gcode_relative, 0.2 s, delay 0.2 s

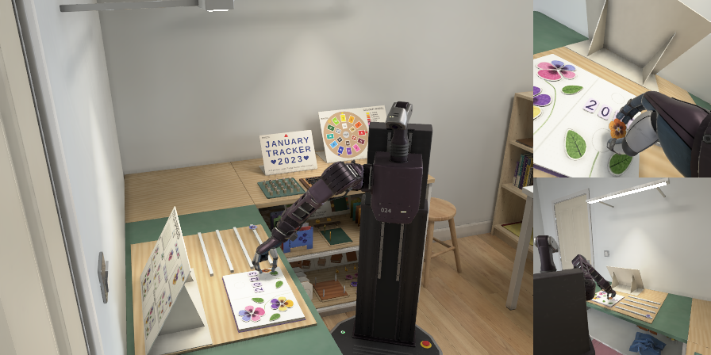R 379 -420 856, 23 7 -97, 36 -93 2, 32, tips 13 17 105, 20 61 105, 5 62 105, -8 34 52, -18 33 48. Base. Camera 1783 -24 1819, -89 -24 -39, -25 97 -3

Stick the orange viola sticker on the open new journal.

G91 G1 X0.4 Y1.2 Z-5.9 A0.0 B0.0 C0.0 S16.9
